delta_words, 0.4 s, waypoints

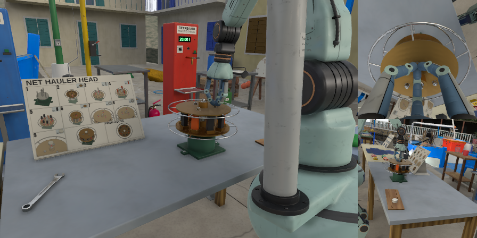R 146 208 847, -7 100 -1, -56 -5 -83, 2, tips 0 -9 146, 8 4 145, -7 4 145. Base. Camera 403, 1 31 95, 100 -2 0

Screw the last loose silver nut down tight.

R down 2 tipnear 3 cw 37 close 2t500507497i491496494m510495494
